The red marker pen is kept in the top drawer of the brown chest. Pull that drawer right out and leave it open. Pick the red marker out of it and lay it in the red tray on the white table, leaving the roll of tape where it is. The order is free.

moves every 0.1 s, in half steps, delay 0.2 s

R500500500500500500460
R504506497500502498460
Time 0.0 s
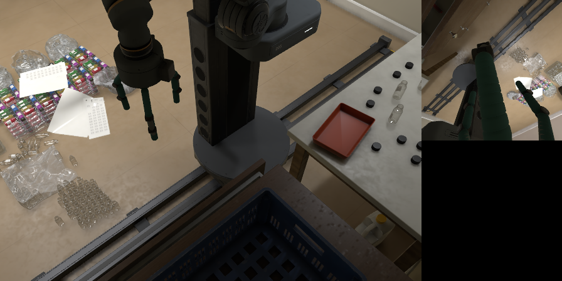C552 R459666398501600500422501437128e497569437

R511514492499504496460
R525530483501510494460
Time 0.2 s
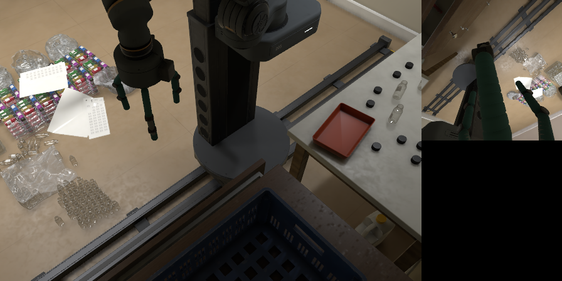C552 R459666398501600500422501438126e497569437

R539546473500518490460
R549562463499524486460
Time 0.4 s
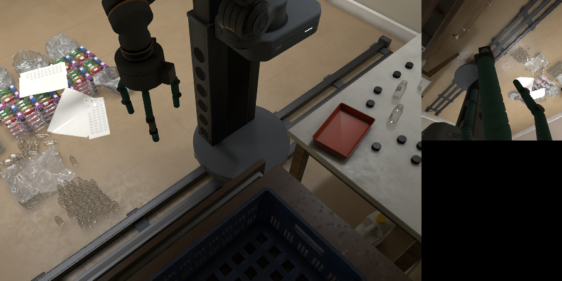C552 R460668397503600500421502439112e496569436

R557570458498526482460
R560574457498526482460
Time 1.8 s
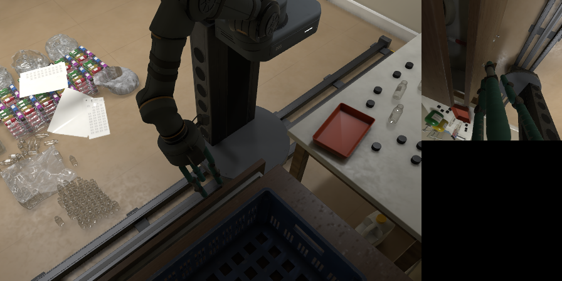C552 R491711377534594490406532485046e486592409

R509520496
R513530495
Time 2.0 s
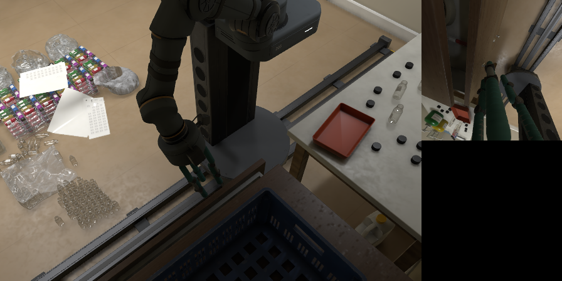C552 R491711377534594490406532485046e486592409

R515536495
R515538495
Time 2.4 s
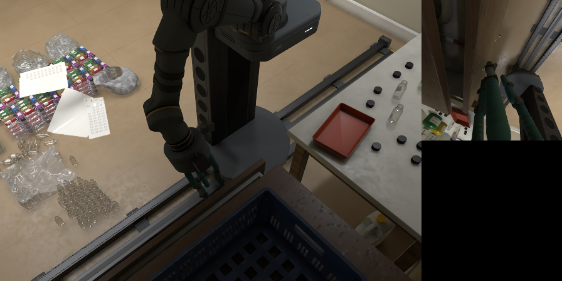C552 R494718376534594490407532485046e486596406

R507522496500500500460
R509512494500500500460
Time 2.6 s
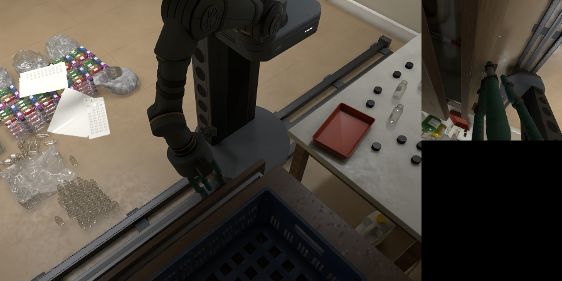C552 R496722376534594490407532485046e486599404

R510504490500500500460
R513500493500500500460
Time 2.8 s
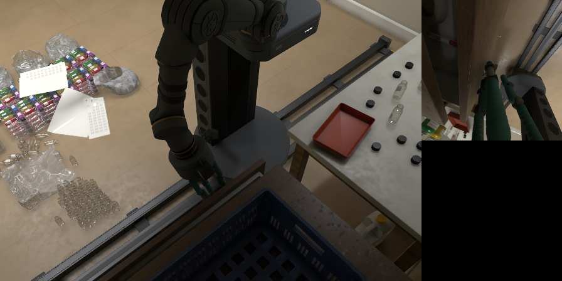C552 R496724375534594490406532485045e486601403

R507500496500500500464
hold
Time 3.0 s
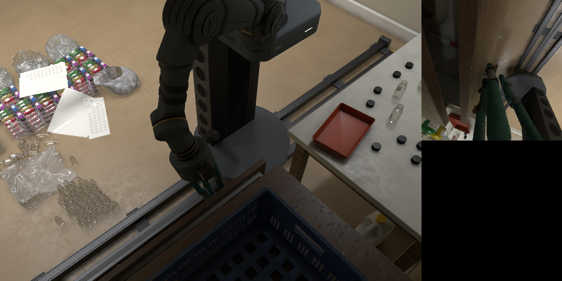C552 R497724374534594490406532485032e487601402

hold
hold
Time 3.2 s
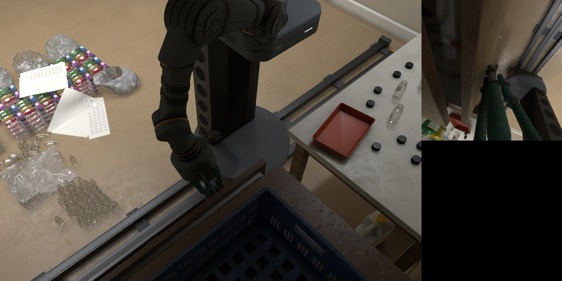C552 R497724374534594490406532485027e488601402

hold
R492502512
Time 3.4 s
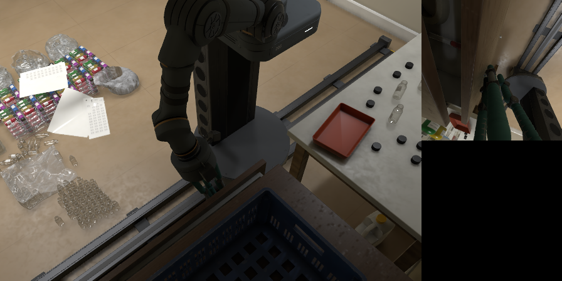C552 R497724374534594490406532485026e488601402

R481502526
R463502547
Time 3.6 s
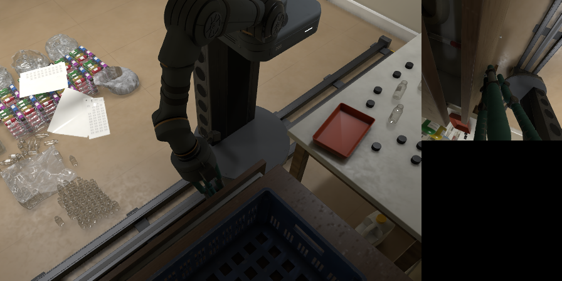C552 R497724374534594490406532485026e488601402

R451502559
R445502569
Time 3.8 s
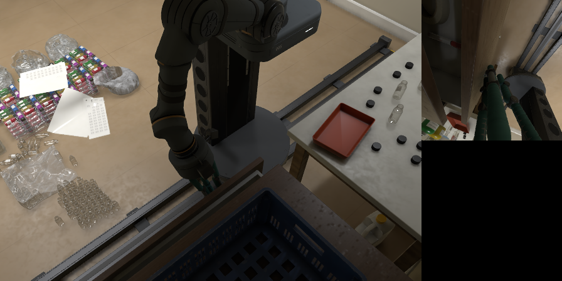C552 R495724377534594490406532485026e486601403

R441502572
R441502572
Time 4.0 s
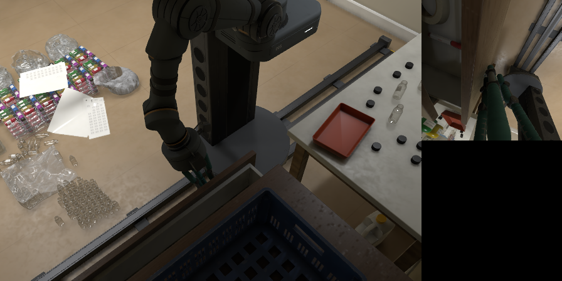C552 R489724383534594490406532485026e482600406

R441502572
R439502572
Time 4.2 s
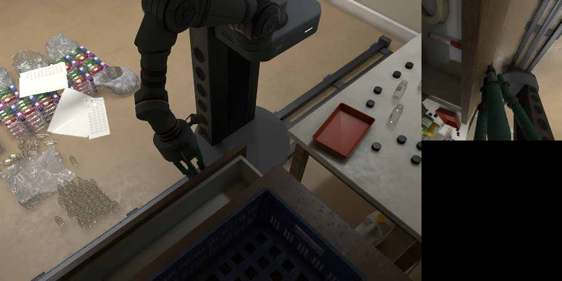C552 R484724391534594490406532485026e476599411

R440502574
R439502572
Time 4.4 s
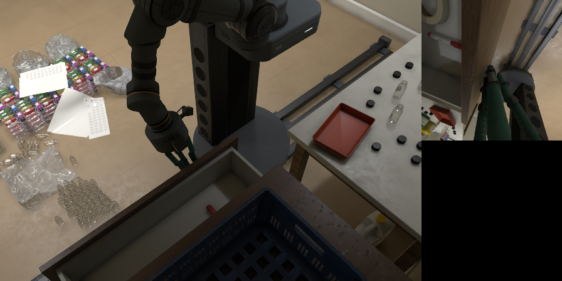C552 R478724398534594490406532485026e471599416

R441502572
R441502572
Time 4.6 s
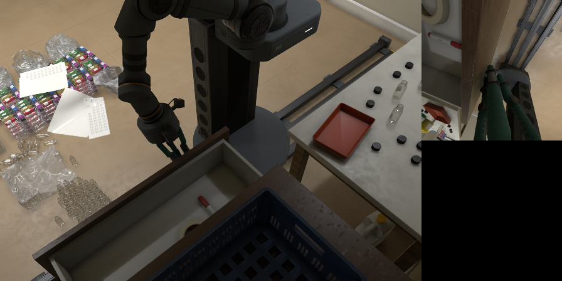C552 R471724405534594490406532485026e465599422

R441502572
R446502564
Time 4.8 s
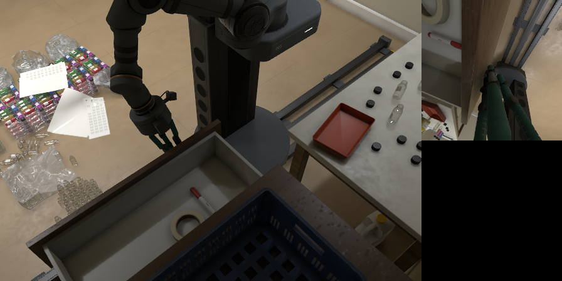C552 R466724412534594490406532485025e460599427

R453502557
R461502547
